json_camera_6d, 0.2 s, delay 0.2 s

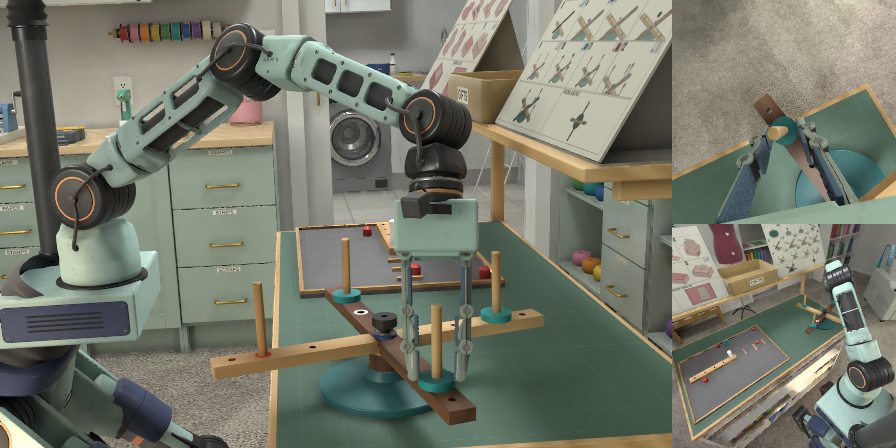R 114 155 902, -2 99 -16, -99 1 13, 38. Base. Camera 1204, -4 -97 -22
{"arm": {"position": [0.114, 0.155, 0.902], "rotation": [-0.132, -0.165, -0.977, -0.991, 0.007, 0.133], "gripper": 0.038}, "base": [0.000, 0.000, 0.000]}

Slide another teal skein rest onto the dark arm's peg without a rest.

{"arm": {"position": [0.114, 0.155, 0.902], "rotation": [-0.132, -0.165, -0.977, -0.991, 0.007, 0.133], "gripper": 0.056}, "base": [0.000, 0.000, 0.000]}
